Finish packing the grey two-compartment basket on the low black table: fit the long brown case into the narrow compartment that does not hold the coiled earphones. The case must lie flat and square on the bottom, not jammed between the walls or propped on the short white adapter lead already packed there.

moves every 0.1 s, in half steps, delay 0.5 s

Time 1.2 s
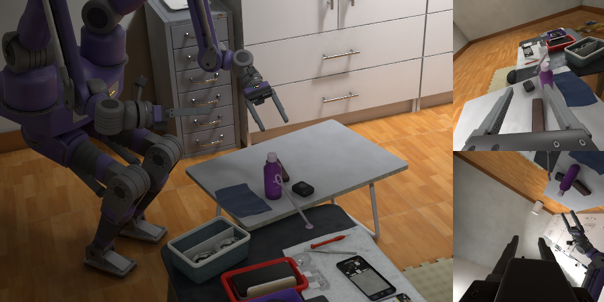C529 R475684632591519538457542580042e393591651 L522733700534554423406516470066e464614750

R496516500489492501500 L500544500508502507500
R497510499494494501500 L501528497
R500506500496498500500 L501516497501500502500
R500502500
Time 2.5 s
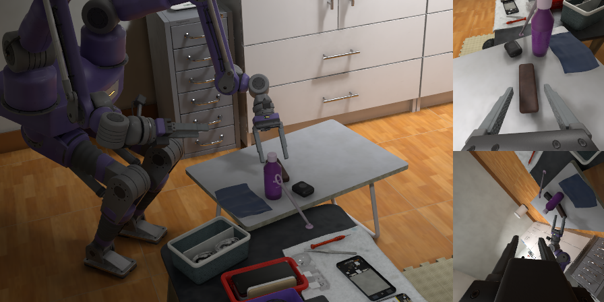C529 R472697631582531548444561557042e396598645 L521765706515574435403500478066e473635750

hold
L501498502500502500471
hold
L500500500500500500500
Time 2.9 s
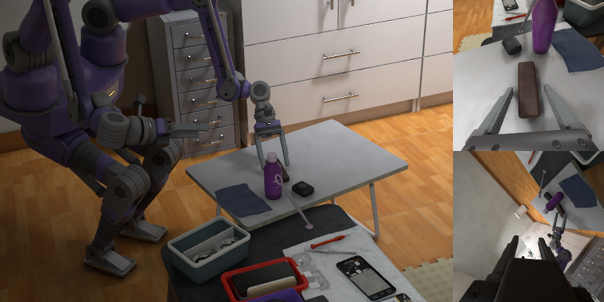C529 R472697631582531548444561557042e396598645 L522770704515574435403500478066e474641749

hold
hold
hold
L500500500500500500492
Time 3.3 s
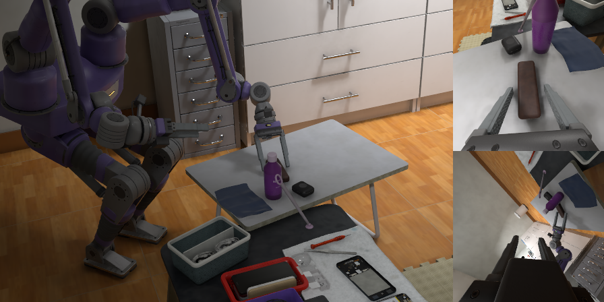C529 R472696631582531548444561557042e396598645 L522771704514574435402500478066e474641749

hold
hold
R499506503496496497500 L491494504
R501514506492492493500 L482484509497504499500
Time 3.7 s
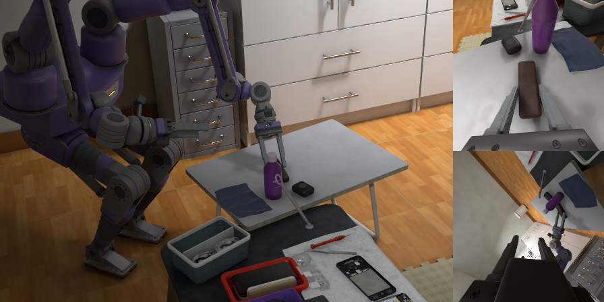C529 R472696631582531548444561557042e396598645 L522771704514574435402500478043e474641749

R500522509489486487500 L474476506496510500500
R498528510486482485500 L467472501494514501500
R495536509483480484500 L460470491491518500500
R495542512480478483500 L454468483490522498500
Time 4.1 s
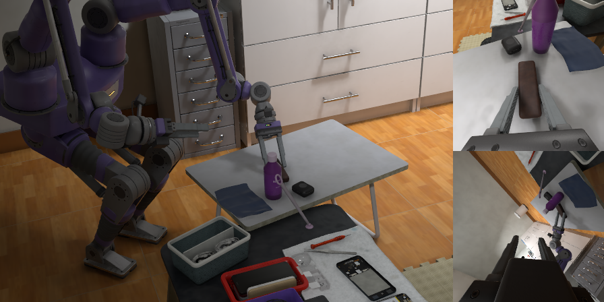C529 R472697631582531548444561556042e396598645 L521771704514574435402500478043e474641749

R495546512480476481500 L449466474488526499500
R494546510479476479500 L447466464488526499500
R492546511479476479500 L446466453488526499500
R492548511480476481500 L446466449488526499500
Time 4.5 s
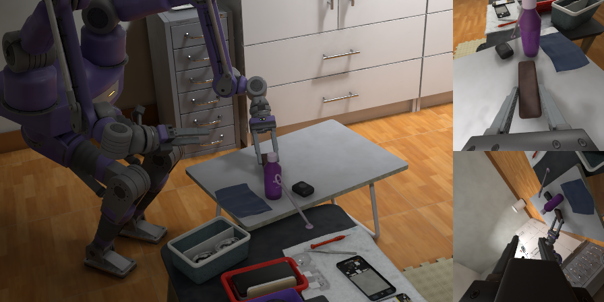C529 R472702633579528555445571543042e398603641 L515765705509572431401499486043e473637750

R494548510480478481500 L448470443488526499500
R495546512480478481500 L450472440487524500500
R495546513480476481500 L454472438487524500500
R496544515480476481500 L459474438488526499500
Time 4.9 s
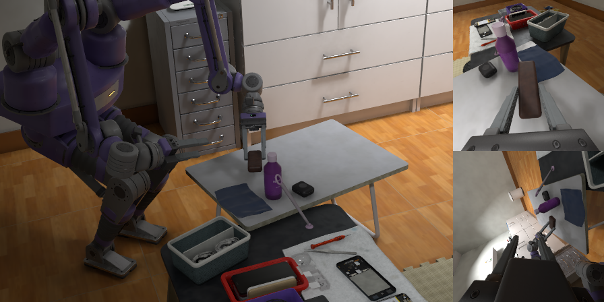C529 R471712636573526564451585521042e402614635 L504758698497566425400500505043e472633749

R497542517480476481500 L465478442488524499500
R500538518480478481500 L470482448491522500500
R503534519480480481500 L477486458491518500500
R505530520483480484500 L485490465491516500500
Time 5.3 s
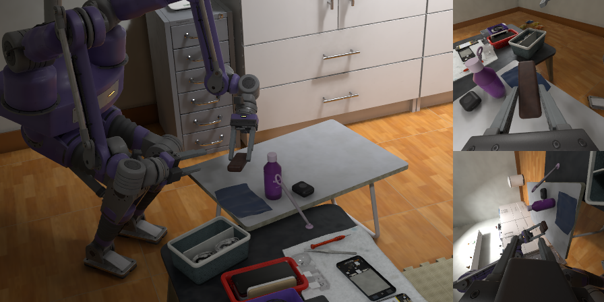C529 R469723638564526572463593500042e406624632 L492751685482559421403503524043e469631743

R509526522488484488500 L491492473493512499500
R511522526491490491500 L495494480496508500500
R509516522493494495500 L497496488497506499500
R507510514 L499498494497504499500
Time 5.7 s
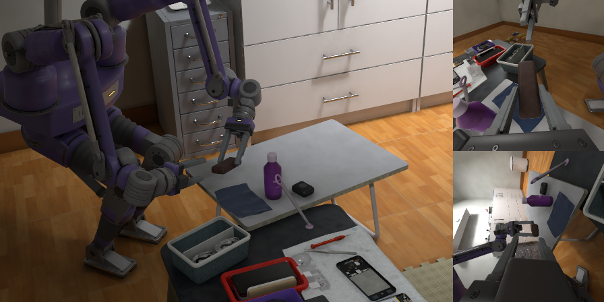C529 R469732642555529578479596479042e409632631 L485746672468553422409506541043e467630737

R506504508
hold
L500500500
hold
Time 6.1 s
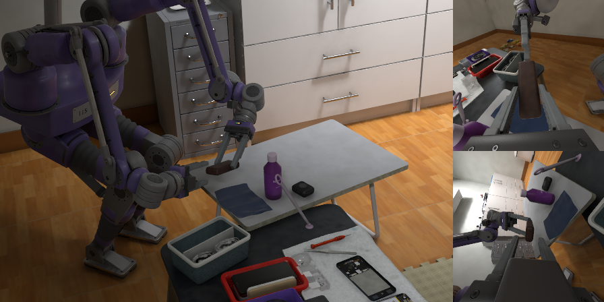C529 R471737647549531581491595469042e412636632 L483745667461549422413508548043e466632734

R501500502
R508506512
R514514524502500499500
R519516529
R519516531
R515512526
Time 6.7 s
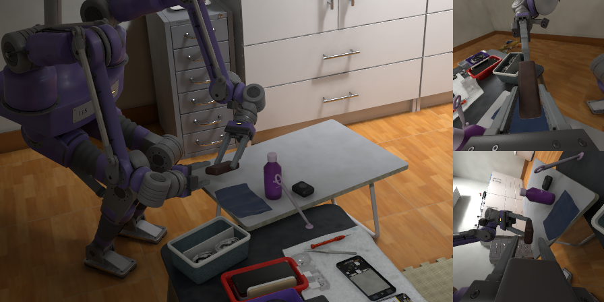C529 R472738649549532581491594468042e413637633 L482745666461549422413509549043e466632734

R511506517
R506504508
hold
hold
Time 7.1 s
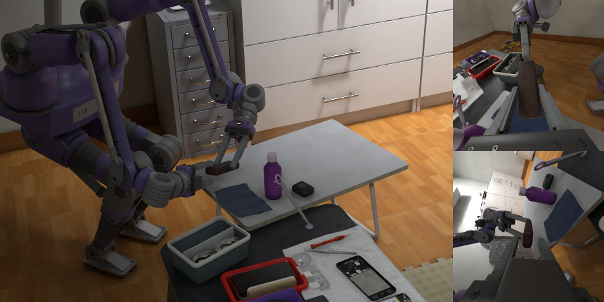C529 R475740653549531581491595469042e415639635 L482745666461549422413509549043e466632734

R500498500500500500473
hold
R500500500
hold
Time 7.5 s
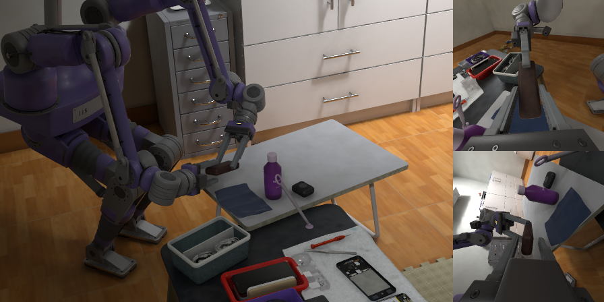C529 R477742657549531581491595469042e417640637 L482745666461549422413509549043e466632734

hold
hold
R500502500500500500492
hold
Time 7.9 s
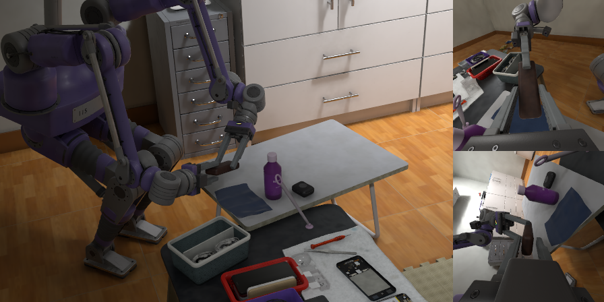C529 R477742657549531581491595469026e417640637 L482745666461549422413509549043e466632734

hold
L500498500500500500519
hold
hold
R500500500
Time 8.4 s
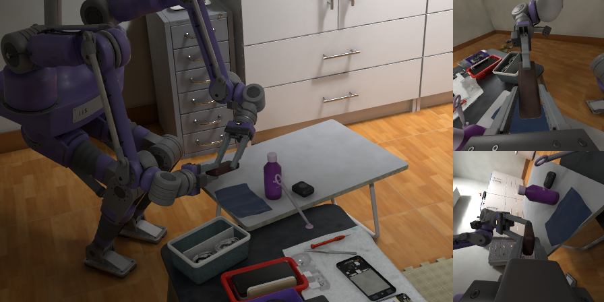C529 R477742657549530582492595470021e417641637 L482745666461549422413509549043e466632734

hold
hold
R499498498 L502498504500500500518
R493494486 L508488516
